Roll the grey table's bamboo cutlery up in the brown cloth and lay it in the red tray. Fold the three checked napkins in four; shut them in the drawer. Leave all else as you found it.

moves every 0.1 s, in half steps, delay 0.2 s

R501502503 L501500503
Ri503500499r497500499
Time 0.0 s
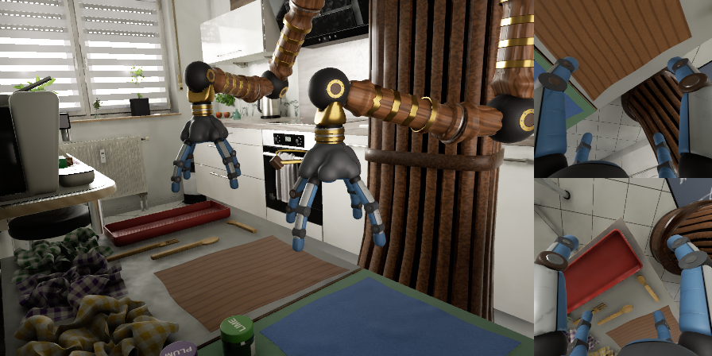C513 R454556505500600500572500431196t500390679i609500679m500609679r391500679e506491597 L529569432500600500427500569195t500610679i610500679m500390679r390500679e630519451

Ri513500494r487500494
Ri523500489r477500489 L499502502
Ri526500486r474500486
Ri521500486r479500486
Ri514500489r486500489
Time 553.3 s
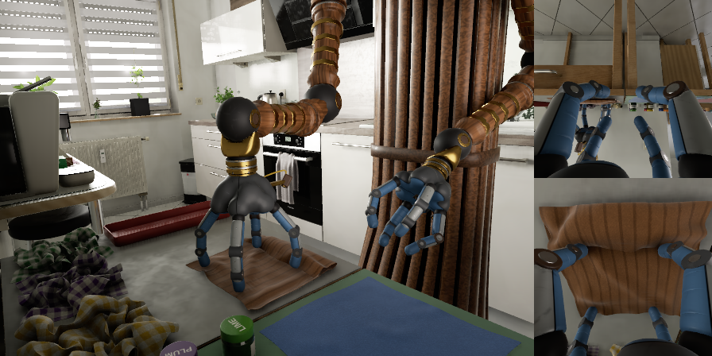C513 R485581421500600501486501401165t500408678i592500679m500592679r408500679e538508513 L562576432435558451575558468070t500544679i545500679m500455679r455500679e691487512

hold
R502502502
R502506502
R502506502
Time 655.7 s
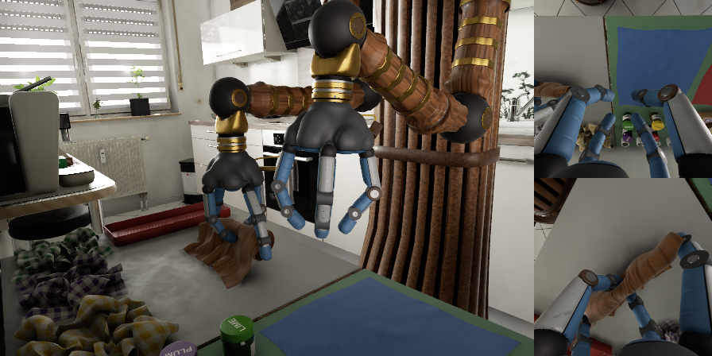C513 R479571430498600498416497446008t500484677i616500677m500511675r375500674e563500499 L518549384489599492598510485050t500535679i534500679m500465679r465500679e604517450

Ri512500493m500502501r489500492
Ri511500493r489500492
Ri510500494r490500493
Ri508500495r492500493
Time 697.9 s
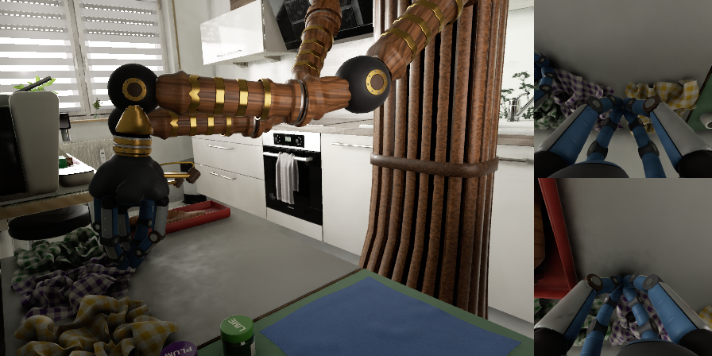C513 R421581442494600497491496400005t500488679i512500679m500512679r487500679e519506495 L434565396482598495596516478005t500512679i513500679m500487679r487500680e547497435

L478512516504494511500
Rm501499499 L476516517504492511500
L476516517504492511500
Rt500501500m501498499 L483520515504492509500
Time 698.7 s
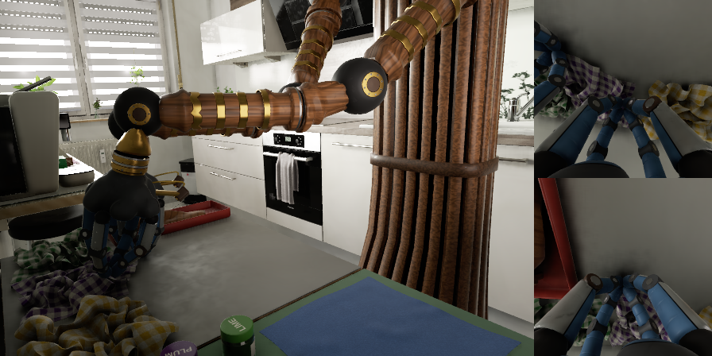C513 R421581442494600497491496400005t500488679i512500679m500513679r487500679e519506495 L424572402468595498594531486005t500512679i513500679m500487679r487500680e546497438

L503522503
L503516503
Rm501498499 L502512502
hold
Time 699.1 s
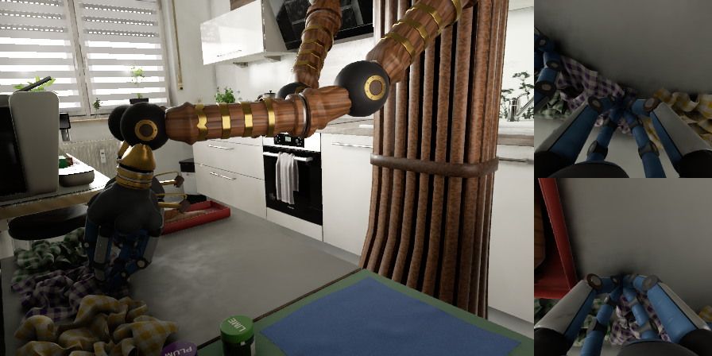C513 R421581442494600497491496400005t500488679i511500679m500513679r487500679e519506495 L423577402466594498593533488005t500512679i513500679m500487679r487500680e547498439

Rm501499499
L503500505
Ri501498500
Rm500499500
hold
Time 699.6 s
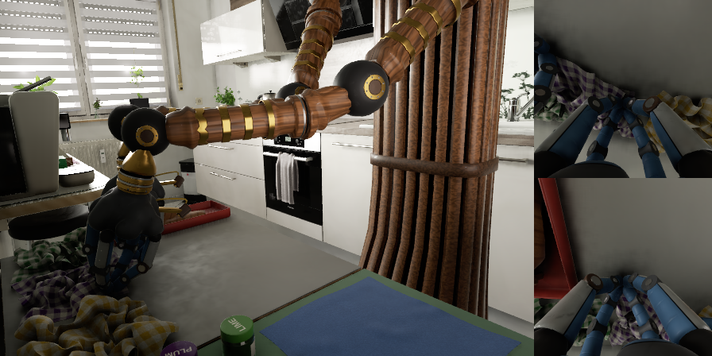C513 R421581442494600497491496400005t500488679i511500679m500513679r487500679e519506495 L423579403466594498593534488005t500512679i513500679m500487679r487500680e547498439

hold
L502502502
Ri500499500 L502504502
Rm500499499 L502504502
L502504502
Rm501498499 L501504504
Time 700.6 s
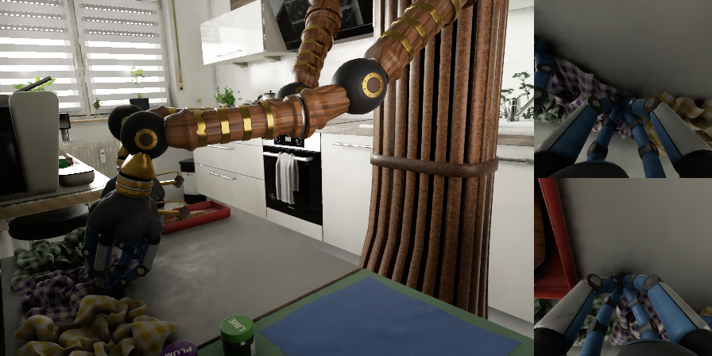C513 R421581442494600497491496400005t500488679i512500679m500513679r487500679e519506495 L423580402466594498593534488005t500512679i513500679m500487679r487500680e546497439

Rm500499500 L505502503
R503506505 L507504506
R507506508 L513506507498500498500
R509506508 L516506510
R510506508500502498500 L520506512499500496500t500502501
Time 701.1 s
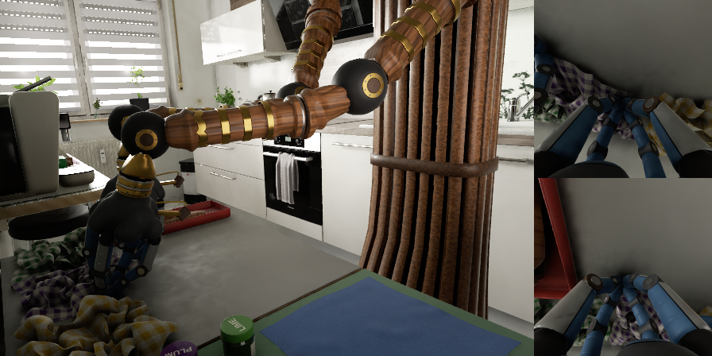C513 R421581442494600497491496400005t500488679i512500679m500513679r487500679e519506495 L423580403466594498593534488004t500511678i513499679m500487679r487500680e547498439

R512506511m501498499 L522508513i499502499
R512506511 L524510513499502496500
R512506509 L526512512499502496500t500503501
R512506509 L526512512499502496500t500504502i499503500
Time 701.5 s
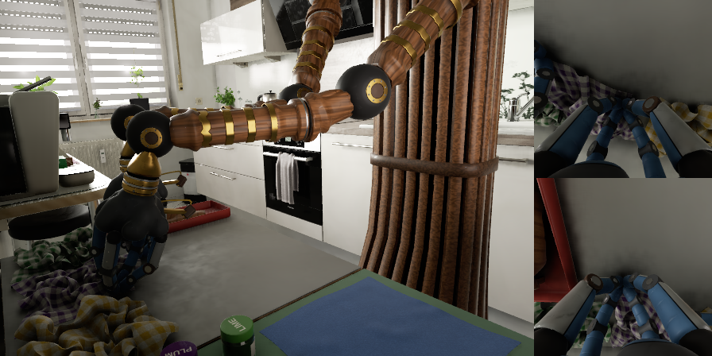C513 R423581443495600497490497401005t500488679i512500679m500513679r487500679e520507496 L426581404468595497594532488003t500510678i512499679m500487679r487499680e549501440

R512506509498500498500 L527512510499502494500
R512508509m501498499 L529512510t500505503
R513506507500500498500 L529514510499500496500t500505503
R513506507t500499501m501497499r502500500 L529516510497502493500i499504500
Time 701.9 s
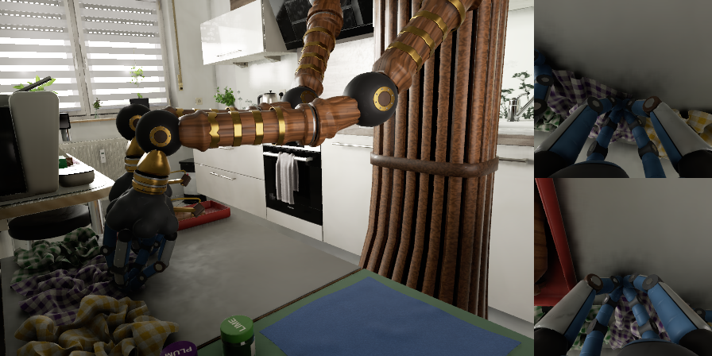C513 R425581445495600497489496401005t500488679i512500679m500513679r487500679e522509497 L431581406470595497595529486003t500510677i512498678m499487679r487499680e553504441

R513506507i500499500 L527516508497502493500t500506503
R512506509500502498500i499500500m500498499 L529516506499502494500i500505500
R511508506i499500500m500499499r502500499 L529516506499500494500t500507504i500506501
R511508506 L529516506499500494500t500508504r502501499
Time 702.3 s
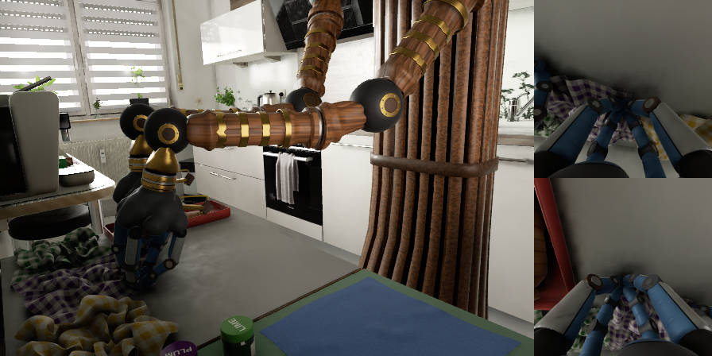C513 R427581445496600497489496401005t500488679i512500679m500512679r487500680e524510498 L436581407472596496595527485003t500509678i511498678m499486680r487499680e556508442

R513508505r502499499 L530516504500502492500
R513506505t500499500m500499500 L530516502500502492500t500508504i501506501
R511506504500502498500 L531516500499500494500
R511508504 L531516500499500494500t500508504i501507500
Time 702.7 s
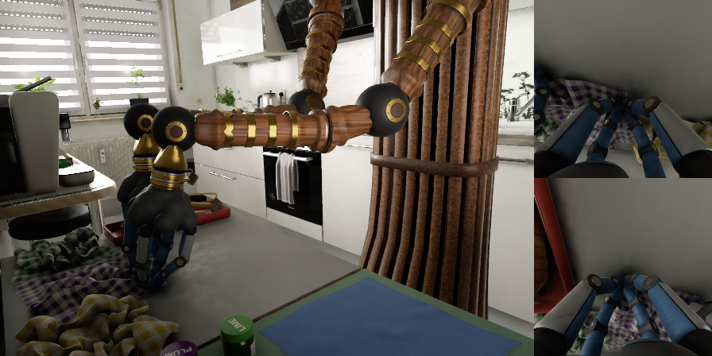C513 R429581446496600497488496401005t500489679i512500679m500513679r487500679e526511499 L441581407476597495596524485004t500510678i511498679m499486680r487499680e559510443

R511508504r503500498 L533514501500500492500
R513506505m500499499r503500498 L533514499500500492500t500508504
R514506503500500498500 L531514498499502494500i501506500
R512508502t500501500m501498499r502500499 L529514500497502493500t500508504i501507501
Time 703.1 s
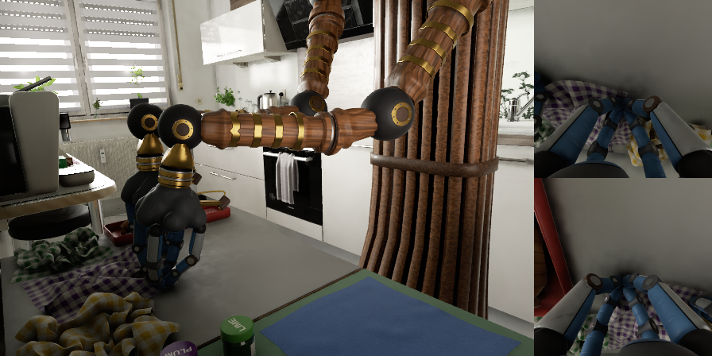C513 R431581446496600497487497401005t500488679i512500679m500513679r487500679e527512499 L446581407479598495597520485004t500511678i511500679m499487679r487500680e562512443

R512506502500502498500r501500500 L531514500497500493500
R514506503 L531512500499500494500t500508504i501506501
R513506505 L531512500500500492500t500508504
R511508504 L529512500m501502499
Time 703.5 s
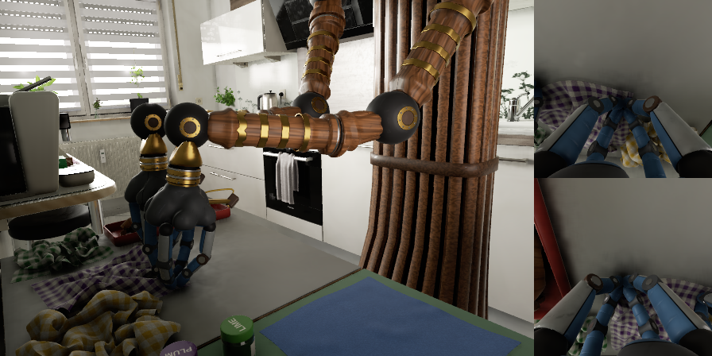C513 R433581446497600498486497401005t500488679i512500679m500513679r487500679e528513500 L452581406482598495597517484005t500512679i511500679m499487679r487500680e565514443

R511506504 L528512502499500494500
R515506505500500498500m500497499r502500499 L530512504500500492500
R515506505m500498499 L530512504
R513506507 L528512504501500494500t500506503
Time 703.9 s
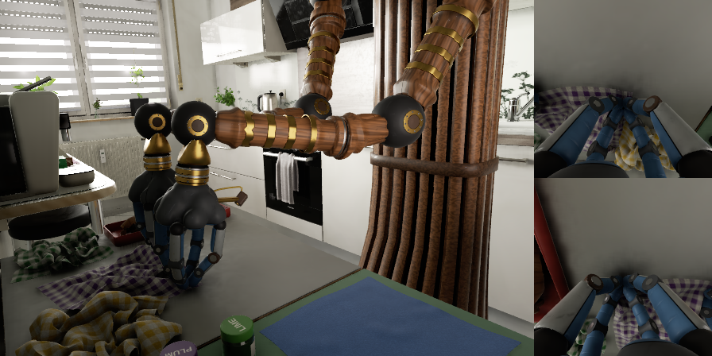C513 R436581446497600498486497401005t500488679i512500679m500513679r487500679e530514501 L457580406486599495598513484006t500513679i512501679m500487679r487500680e568516444

R513506507 L527510506501500494500i502504501
R513506507500500498500 L529510506501500494500
R513506507 L529510508501500494500t500504502
R515506507502500498500r502499499 L527510508501500494500i501503500
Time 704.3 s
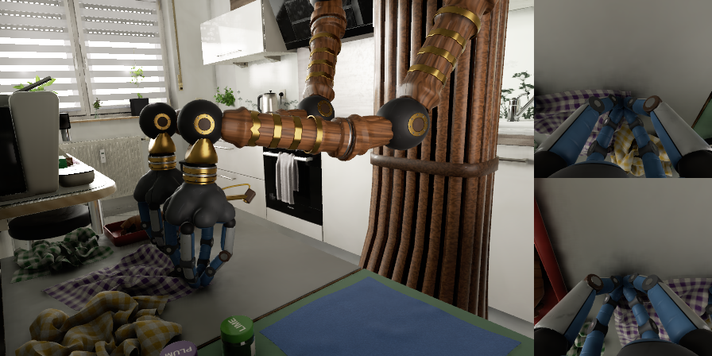C513 R439581447498600498485497401005t500488679i512500679m500512679r488500679e532515502 L463580406490599495598510484006t500514680i512501679m500488679r487500679e571518444

R515506507 L527510508501500494500
R513506507 L527508508499498494500t500503501
R513506507r503499499 L525508507499498494500m501502500
R511506506m500498499r503499499 L519508508501500494500t500502501i501502500r502499499
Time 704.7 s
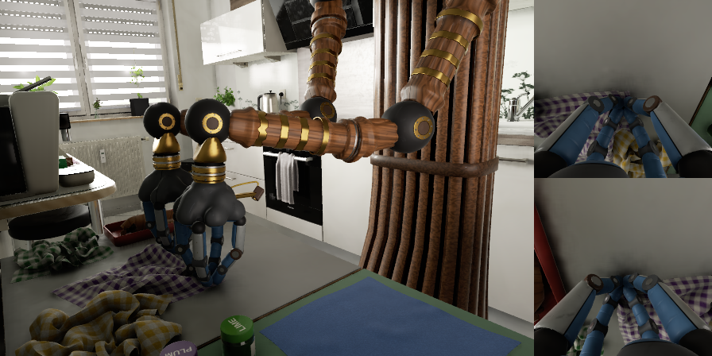C513 R441581448498600499485499401005t500488679i512500679m500512679r488500679e534516503 L469581407493600496599507485006t500514680i512501679m500488679r487500679e574520445

R507508506500500498500r503499498 L515506507
R505508505 L509506504t500501501r503499499
Rm500497499 Li500502501
Lt500501500i500501501m500501499
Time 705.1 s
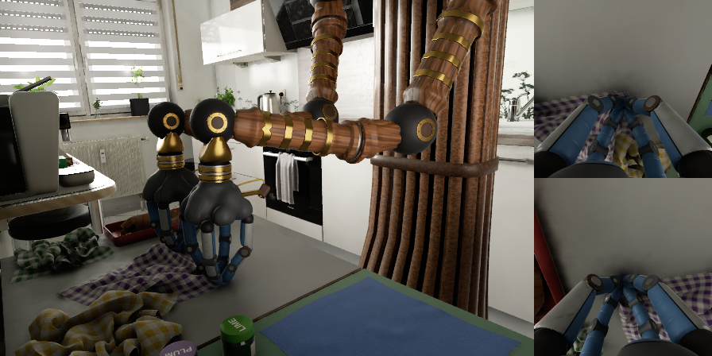C513 R443581448498600499485499401005t500488679i512500679m500512679r488500679e535517504 L472581408495600497599504486006t500514680i513501679m500489679r487500679e575521445

Lt500500499
Rr503500498 Li500501500m500501499r503499498
R501500504500500500500 Lt500498499
R501498504r502500499 Lr503499498
R501492504r501500500
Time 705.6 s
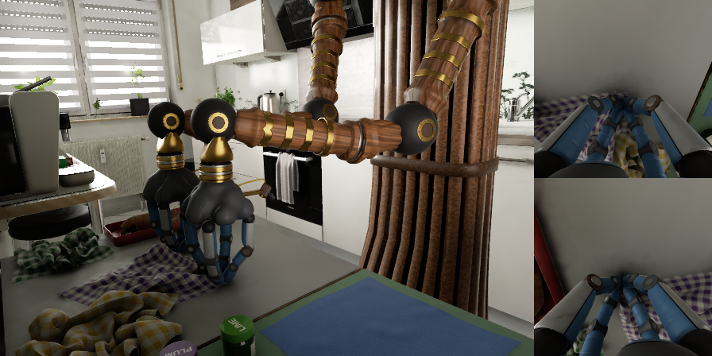C513 R443581448499600499485499401005t500488679i512500679m500512679r488500679e535517504 L472581408496600497599504486006t500514679i512500679m500488679r488500679e575521445

R502484502m500499499 Li500501501m500501499
R500478502
R499476504m500500499
R497474505
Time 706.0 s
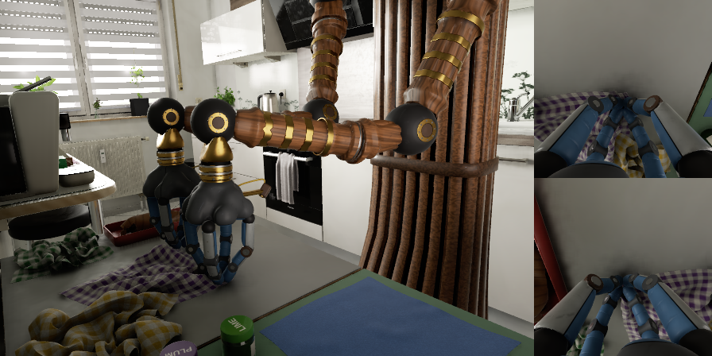C513 R443578449499600499485499401005t500488679i513500680m500512679r487500679e535517504 L472581408496600497599504486005t500513679i512500679m500488679r488500679e575521445

R496476507500498500500 Lr504500498
R494478509500498502500m500499500 Li500501500
R489478512
R487478514498500502500
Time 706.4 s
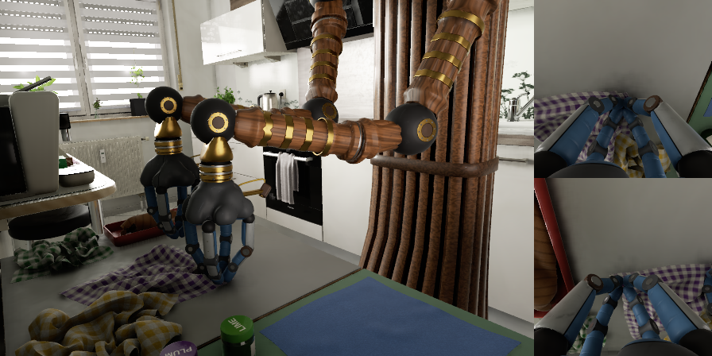C513 R442572449498600499486498401006t500488679i513500680m500513679r487500679e535516503 L472581408496600497599504486006t500513679i512500679m500488679r488500679e575521445

R485478515
R484482519
R484484517500500502500 Lm500502499
R486488516
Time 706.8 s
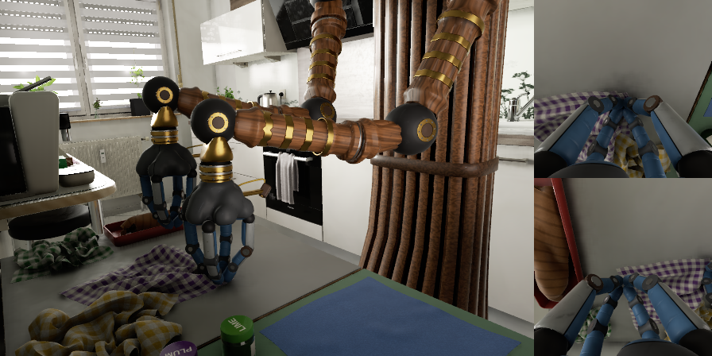C513 R439567452497600497486497401006t500488679i513500680m500513679r487500679e533516503 L472581408496600497599504486006t500513679i512500679m500488679r488500679e575521445

R491492512
R494496509
hold
Li499500500
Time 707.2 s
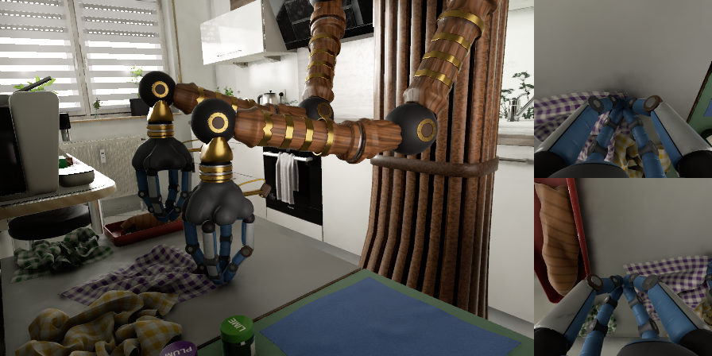C513 R436564454496600497486497401006t500488679i513500680m500513679r487500679e532516503 L472581408496600497599504486006t500513679i512500679m500488679r488500679e575521445

hold
Lr505500498
R502504500
R502506498 L502504502
R503508497500498500500 L502502502
R504510493500498498500 L502500502
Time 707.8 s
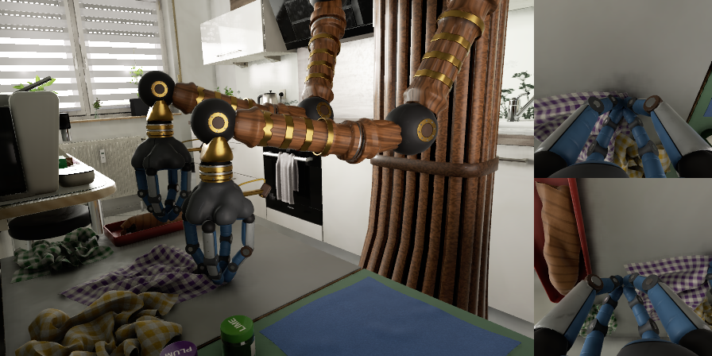C513 R436564454496600497486497401006t500488679i513500680m500513679r487500679e531516503 L472581408496600497599504486006t500513679i512500679m500488679r488500679e575521445

R502512490500498498500 L502498502m499503500
R504516489500496498500e489480477 L502496502m499502500r504500498
R504518491500496498500 L500494500i499500499m500501500r502500499
R504518491500496498500 L500494500r500500499
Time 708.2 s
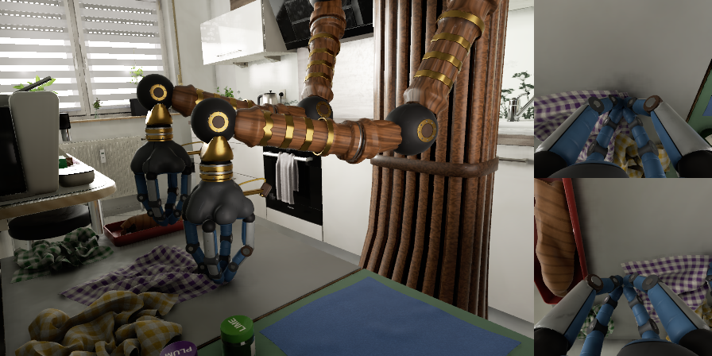C513 R436566452497600498487498401006t500488679i513500680m500513679r487500679e531515503 L472580408496600497599504486006t500513679i512500679m500488679r489500679e575521445

R502520492500494498500 L502496500r499500500
R503522495500494498500 L502498500
R503522497500494500500 L503498497m500501499r501500500
R503522497500494500500 L503498495r501500500
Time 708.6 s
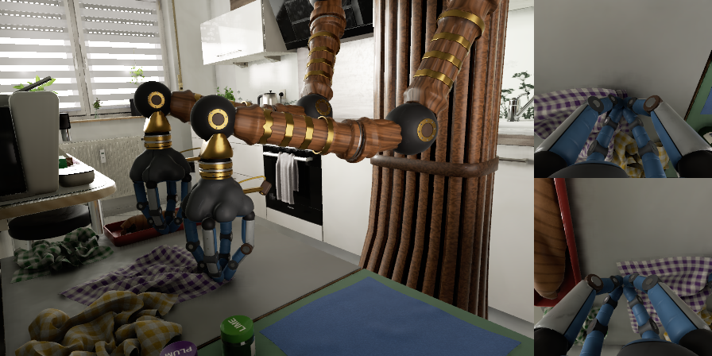C513 R437570449499600499491499400006t500488679i513500680m500513679r487500679e530514501 L472579408496600497599504485006t500513679i512500679m500487680r488500679e575521445

R502522498500494498500 L503500497
R502522500500494498500 L502502498
R500522502 L502504498
R502520502 L502506498
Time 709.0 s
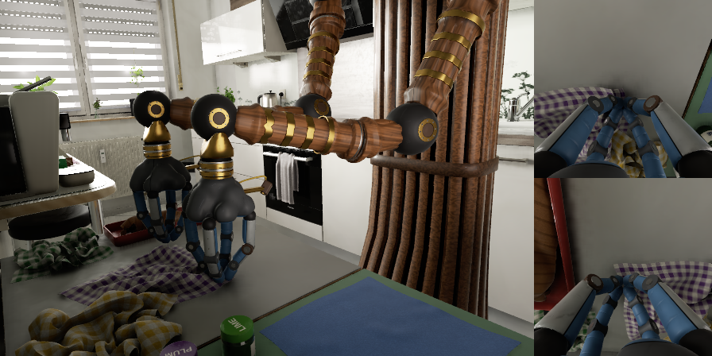C513 R437575448500600500496500400006t500488679i513500680m500513679r487500679e529514501 L473579407496600497599504485006t500513679i512500679m500487680r487500679e575521445

R502516502 L502508500
R502512502 L502508502
L500506502
hold
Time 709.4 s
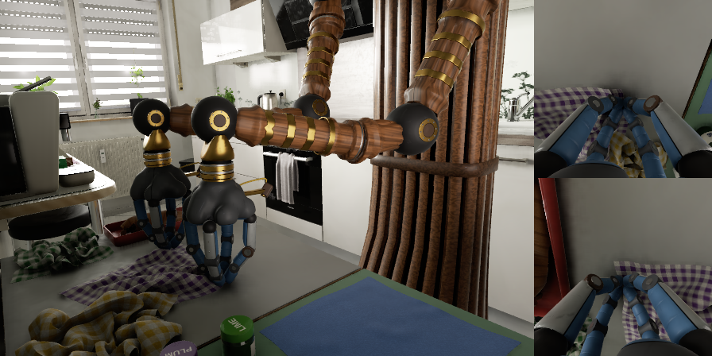C513 R437579448500600500497500400006t500488679i513500680m500513679r487500679e529514502 L473580406496600497599504485006t500513679i512500679m500487679r488500679e575521445

R502502502
hold
hold
Li499499500
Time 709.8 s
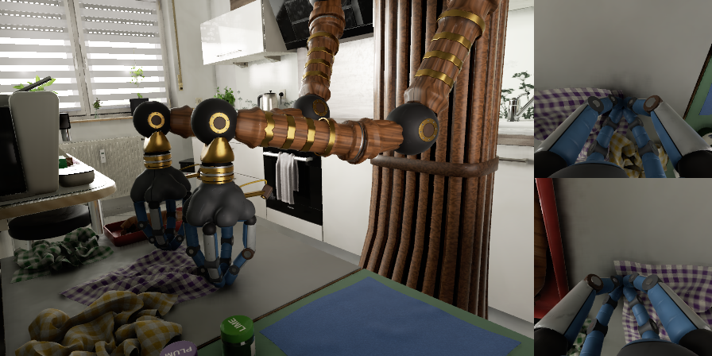C513 R437580448500600500497500400006t500488679i513500680m500513679r487500679e529514502 L473581406496600497599504485006t500513679i512500679m500487679r488500679e575521445

R501502504 Lm500502499
R501504504 L502502502
R501506504 L502504502
R502506502 L502506502m500501499
R502506502
R502508502 Lm500501499
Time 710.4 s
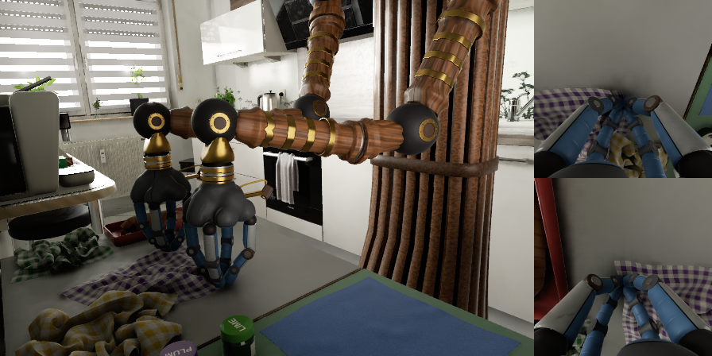C513 R437581448500600500497500400006t500488679i513500680m500513679r487500679e529514502 L473581406496600497599504485006t500513679i512500679m500487679r488500679e575521445

Rm500499499 L500504502m500502499
hold
Lm500501500
hold
Rm500499500
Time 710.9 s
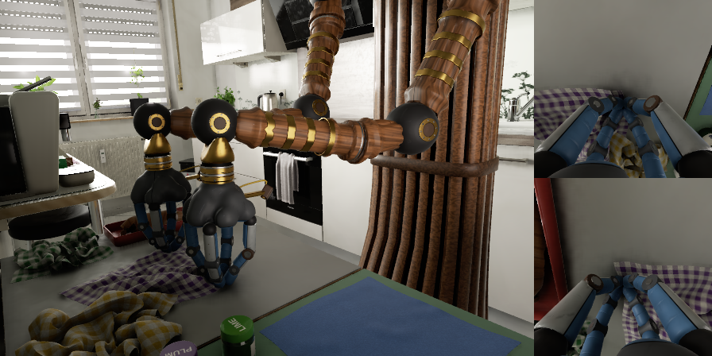C513 R437581448500600500497500400005t500488679i512500679m500513679r487500679e528514502 L473581406496600497599504485006t500513679i512500679m500487679r487500679e575520445

Rt500500499
R503508505i500501499 L502504502m500502499
R507506508 L505504503
R512506513500502500500 L511504506
R515506515t500501500 L515504507
R519506518500502500500m501498500r503500499 L518504510
R522506521500504500500t500503498i495500497m501494497r507500496 L522506511
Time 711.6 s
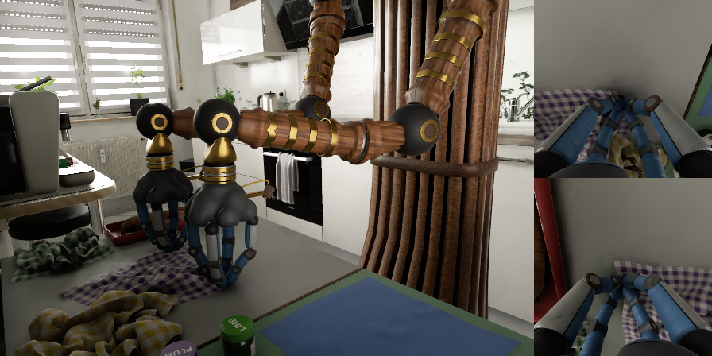C513 R438581449500600499497499400005t500487679i513500679m499512679r487500679e530515503 L474581406496600497599504486006t500513679i511500679m499487679r487500679e576521445

R524506521t500506496i490500495m500490494r511500494 L524506511m501503499
R522506521500504498500t500505497i492500496m500492495r509500495 L524506511i501500500
R522506521t500505498i492500496m500492496r510500495 L524508511m501503498
R524506521502504500500t500506497i491500495m500490495r511500494 L524508511
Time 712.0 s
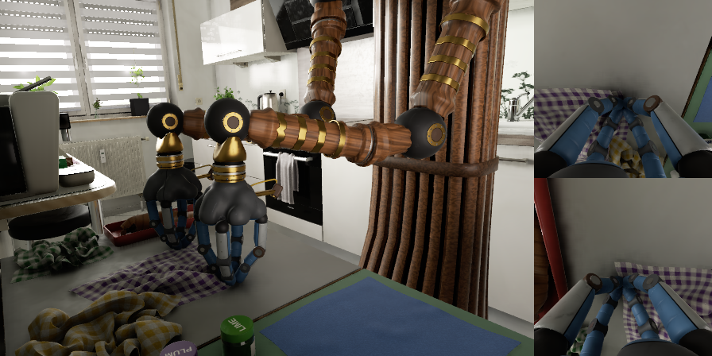C513 R443581452499600499495499400002t500489678i511500678m500510678r489500678e534518507 L479581408495600497599504486006t500513679i511500679m499487679r487500679e580523447

R524508521502504500500 L526508512t500499500
R524508521500504498500t500505497m501491495r510500494 L526508512
R522506523500504498500t500504498i493500496m501492496r509500495 L524508511m502503498r501500499
R522506521500504498500i494500497m501493496r508500496 L524508511t500499500
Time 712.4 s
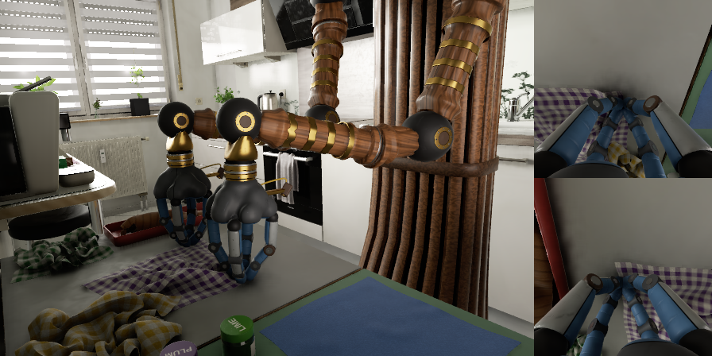C513 R447581456499600500492500400001t500489678i511500678m499510678r489500679e537522512 L483581409495600497599504486005t500512679i512499678m500487679r487500679e584526448

R524508521t500504498 L526508512i501501501m502504499
R524508521500502500500t500503498m500494497r507500496 L526508512
R524506521500504500500i495500497 L527508510
R524506521500504498500m500495497 L527508510i501502501m501504498
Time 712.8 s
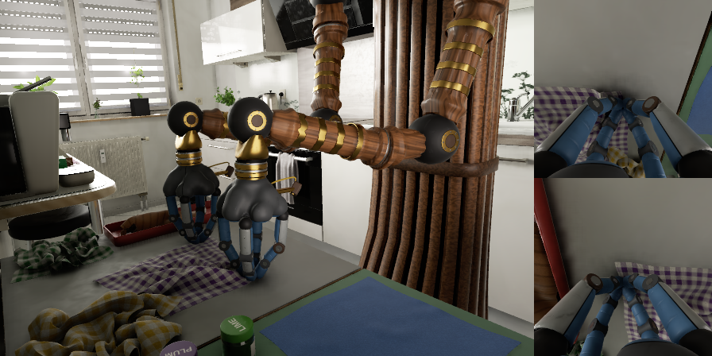C513 R452581460499600500490500401002t500489678i511500678m500510678r489500679e540524517 L488581411495600497599504486004t500511679i512499678m500487679r487499679e589528450

R524508520500502498500m500494497 L529508510
R524506520500502498500t500504498i493500497m501493496r508501496 L527508510t500500499
R523506519500502498500t500505498i492500496m501492496r509501495 L525508507m501504498
R519506518500504498500r510500495 L525506507
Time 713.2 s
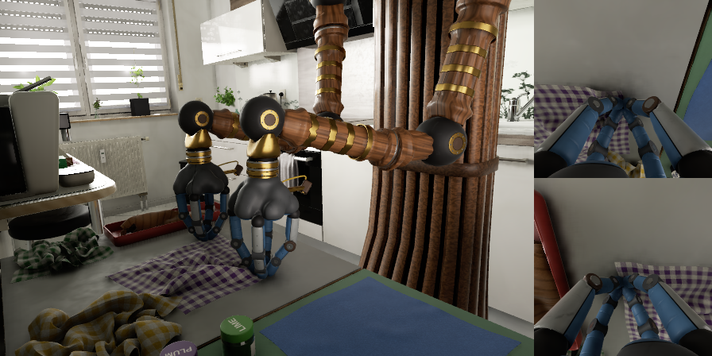C513 R458581464499600500487499401002t500489678i511500678m500510678r489500679e544528524 L494581413495600497599504486004t500512679i512500679m500488679r487500679e594530452

R517506516r509500495 L521506507t500499500
R514508513t500504498i493500496m500493496r508500496 L513506505r501500500
R508508510t500503498i494500497m500494497r507500496 L509506506
Rt500502499i495500498m500495498r506500497
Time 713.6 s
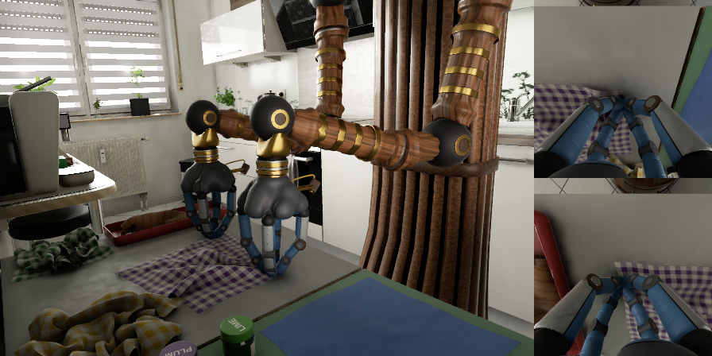C513 R461581466499600500486500401002t500489678i511500678m500510678r489500679e545529528 L498581413495600497599504485005t500513679i512500679m500488679r487500679e597531454

Ri496500498
Rm501496498r505500497
Rt500502499i497500498r505500498
R505508507m501497498r504500498 L505506503
R506506509t500501499i497500499 L509506506m501504498r502500499
R509506514 L514506509
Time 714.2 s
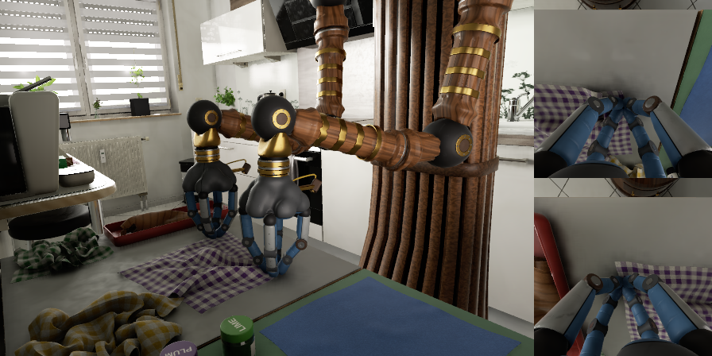C513 R461581466500600500486500401003t500489678i512500678m500511679r488500679e545530529 L498581414496600497599504486004t500512679i512500679m500488679r487500679e598531454

R513506517t500502499i496500498m500496498r505500498 L518506512
R517506518t500503499i495500498m500494498r506500497 L524506513m501504497
R520506521t500504498i494500497m500494497r507500496 L527506516i502501501r501500499
R520506523i495500497 L527506518
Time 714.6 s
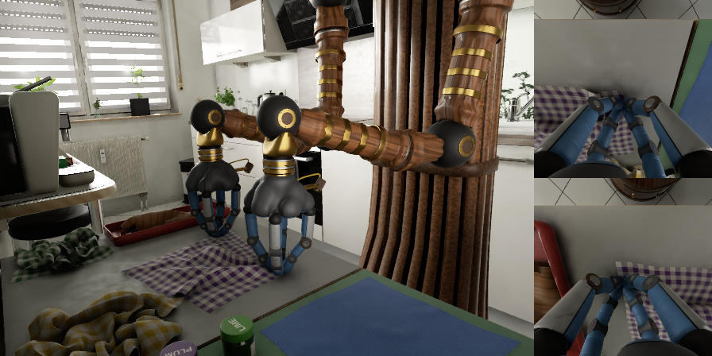C513 R464581469500600500486500401004t500488678i511500678m500511679r488500679e546531533 L502581415495600497599504486004t500512679i512500679m500488679r487500679e601532456

R520506523t500503499i496500498m501495498r506501498 L527506518
R520506523t500502499i497500498m501496498r505501498 L529508516r501500500
R522506523 L529508516
R522508523t500502499i497500499m500497498r504500498 L529508518m501504498
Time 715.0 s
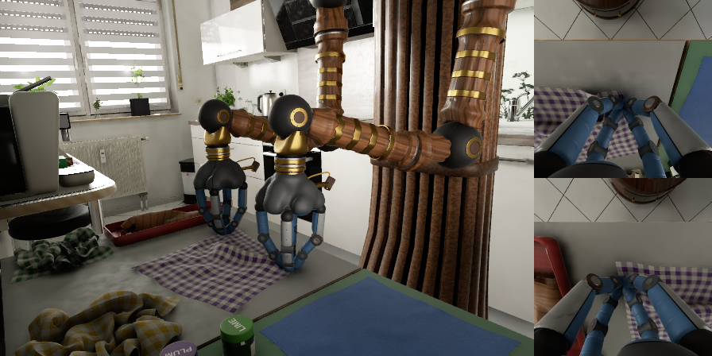C513 R468581473499600500486500401003t500488679i512500679m500511679r488500679e547533541 L507581418495600497599504486004t500512679i512500679m500488678r487500679e607533458

R520506523i498500499m500497499r503500498 L529508518
R520506523t500501499m500498499 L529508518
R520506523 L528508520
R520506521t500501500r503500499 L526508520t500499499m501504499r502500499
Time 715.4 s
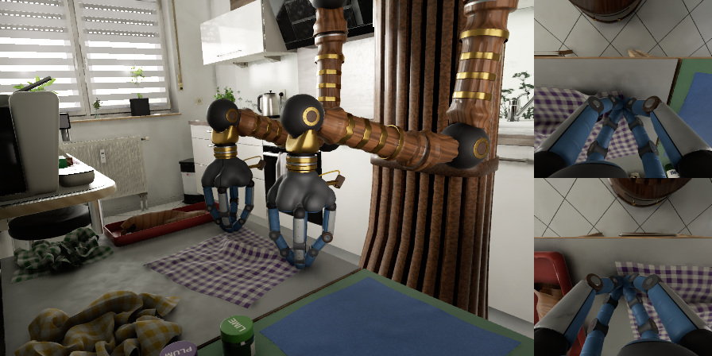C513 R471581476499600500486500401004t500488679i512500679m500511679r488500679e547534547 L512581421495600497599504486004t500512679i512500679m500488678r487500679e611534460

R520506521t500502499i497500499m500497498r504500498 L529508518
R520506521t500503499i496500498m500495498r506500497 L529508518
R522506521m500496498r505500497 L528508520t500499500
R522506521t500502499i497500499r504500498 L526508520
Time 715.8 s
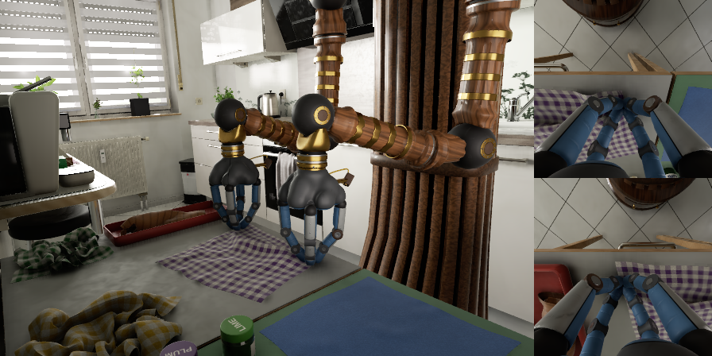C513 R476581480499600500486500401004t500488679i512500679m500512679r488500679e546535555 L518581424495600497599504486004t500512679i512500679m500489679r487500679e616535463

R520506521i498500499m500497499 L526508520r503500499
R520506521t500501499 L526508520m501503498r503500498
R521506519m500498499r503500498 L528508520i502500502r502500499
R519506518t500501500i499500499r503500499 L526506520
